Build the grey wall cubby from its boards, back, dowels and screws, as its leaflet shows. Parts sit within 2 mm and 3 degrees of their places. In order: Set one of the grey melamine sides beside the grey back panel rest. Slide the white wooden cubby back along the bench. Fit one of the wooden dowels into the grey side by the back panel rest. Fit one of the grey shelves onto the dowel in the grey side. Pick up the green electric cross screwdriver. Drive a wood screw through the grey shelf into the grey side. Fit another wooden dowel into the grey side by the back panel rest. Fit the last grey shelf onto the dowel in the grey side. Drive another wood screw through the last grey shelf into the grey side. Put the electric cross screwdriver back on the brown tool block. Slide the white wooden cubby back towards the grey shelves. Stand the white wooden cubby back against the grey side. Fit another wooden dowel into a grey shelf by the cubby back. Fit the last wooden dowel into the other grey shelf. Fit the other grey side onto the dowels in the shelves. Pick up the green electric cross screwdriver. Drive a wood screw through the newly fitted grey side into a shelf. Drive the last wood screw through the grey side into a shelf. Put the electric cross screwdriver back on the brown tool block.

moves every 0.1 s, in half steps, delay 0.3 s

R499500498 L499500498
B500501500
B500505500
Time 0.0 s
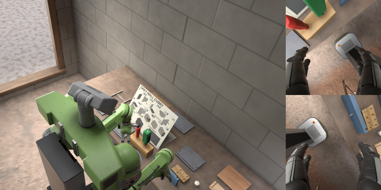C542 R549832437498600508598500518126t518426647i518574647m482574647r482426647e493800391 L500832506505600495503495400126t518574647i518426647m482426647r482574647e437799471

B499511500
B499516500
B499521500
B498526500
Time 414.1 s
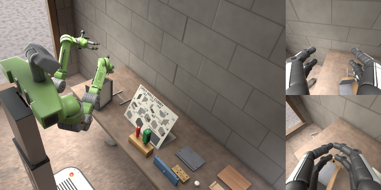C542 R457810657506573568600500491000t518493646i518506646m482510647r482490647e439786541 L424761673557542571578500437093t518554647i518446647m482446647r482554647e374796585

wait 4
R499516489
R499532480
R500532482
R499522489 L500496494
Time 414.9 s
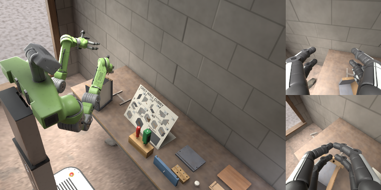C542 R457810657506573568600500491000t518493646i518506646m482510647r482490647e439786541 L424761673557542571578500437093t518554647i518446647m482446647r482554647e374796585

R498518493500498500500
R498514496
R501510496
hold
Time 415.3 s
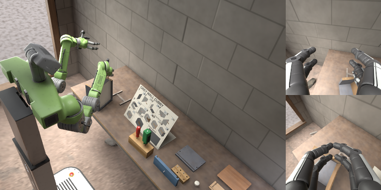C542 R457816654506573568600500491000t518493646i518506646m482510647r482490647e439791538 L424761673557542571578500437093t518554647i518446647m482446647r482554647e374796585

Rt500503499i500496499m500496499r500504499
hold
R498498496
Ri500495498r500505498
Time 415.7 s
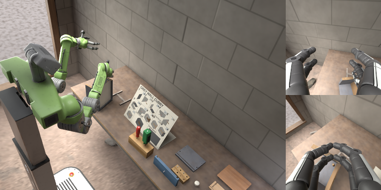C542 R457819654505573568600500492000t518493646i518506646m482507646r482493646e439792538 L424761673557542571578500437093t518554647i518446647m482446647r482554647e374796585

Rm500496498
R498498496
hold
hold
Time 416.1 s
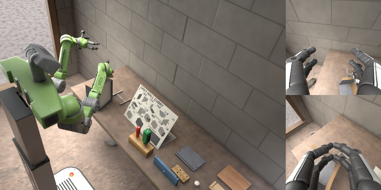C542 R456818654505573568600500492000t518493646i518506646m482507646r482494646e439792538 L424761673557542571578500437093t518554647i518446647m482446647r482554647e374796585

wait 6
Lt500501500i500499500m500499500r500501500
Ri500496498r500504498 Lt500505501i500495501m500494501r500505501
Lt500512501i500488501m500487501r500512501
Lt500515500i500484500m500483500r500516500
Lt500513499i500486499m500486499r500514499
Lt500508499
hold
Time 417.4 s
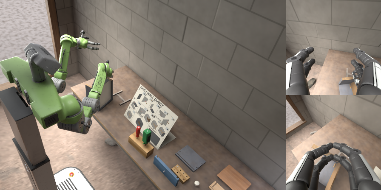C542 R456818654505573568600500492000t518493646i518506646m482507646r482494646e439792538 L424761673557542571578500437110t518563648i518437648m482437648r482563648e374796585

Rm500497498
hold
R499492492502496501500 L497514497497500503500t500494500i500505500m500505500r500495500
R501482480504488501500 L489548501492500506500t500488500i500511500m500511500r500489500
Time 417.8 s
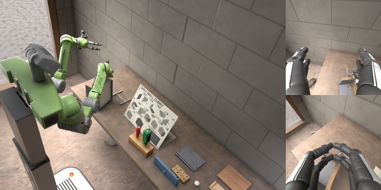C542 R456819654505573568600500492000t518493646i518506646m482507646r482494646e439792538 L424761673557542571578500437126t518574647i518426647m482426647r482574647e374796585

R506480463509474502500 L482576503488498511500t500489500i500511500m500511500r500489500
R510490440515454505500t500502499r500503499e517512480 L478588504487498512500t500491499i500510499m500510499r500489499e491528492
R513500424519444506500 L475594507485498514500t500494499i500511499m500510499r500489499e490530494
R513506421524444505500 L471600509485498514500t500495500i500511500m500511500r500489500
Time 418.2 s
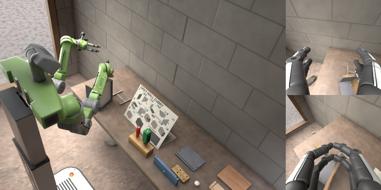C542 R456816652500572570600501499000t518493646i518506646m482507646r482494646e440793536 L423768674555547569578500438115t518565647i518434647m482434647r482566647e374797584

R507514431523452504500 L470608511485498514500t500495500i500512500m500512500r500488500
R494524452513472503500i500497499 L470610511485498514500t500494500i500513497m500512498r500487497
R487536470504488501500 L470618511481496515500t500492500i500512494m500512495r500488494
R483536480 L472626508476494519500t500492500i500513488m500513489r500487488
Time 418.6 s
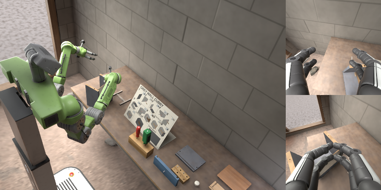C542 R458817637471561574593501536000t518493646i518506646m482507645r482494646e447801524 L417790676549560564579501439094t518557647i518447647m482446647r482553646e371804581

R486528485 L480634501470494522500t500491499i500512487m500513486r500488487
R495514490 L490642496464496527500t500491495i500511490m500511489r500489490
Re502498501 L501650490456494533500t500491491i500510495m500510494r500490495e527500539
Rm500496499 L509658484446494538500t500491488i500509498m500509498r500491498e540490558
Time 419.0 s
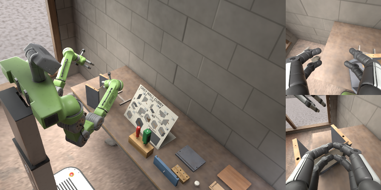C542 R455824631464558574590499544000t518493646i518506646m482507645r482494646e447807517 L410818678539575554581501441068t518548647i518464638m482463639r482536638e370809579

L516650482447494536500t500489489i500511500m500511500r500489500
L516622482458496530500t500490493i500505500m500505500r500495500
Ri500496498 L512594484472498520500t500491496i500505500m500505500r500495500
L506572490486498509500t500492499m500503500
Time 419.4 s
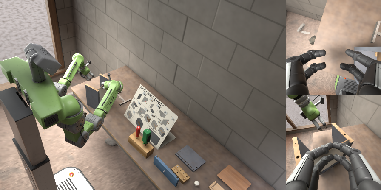C542 R455825630464557574590500544000t518493646i518506646m482507646r482494646e447808516 L410853676516596523583500444043t518535636i518476631m482476631r482524631e375809587

L504558493496500502500t500494500
L500546494t500495500
L500532497t500495500
Lt500498499i500503499m500503499r500497499
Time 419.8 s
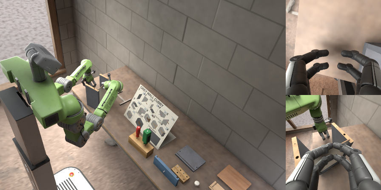C542 R455825630464558573590500544000t518493646i518506646m482507646r482494646e447808516 L412874673503600504584500445025t518524631i518482631m482482631r482518631e382806598

L501502498t500494497i500510495m500510495r500490495
Lt500498500i500500501m500499500r500501500
Lt500499501i500497501m500497501r500503501
hold
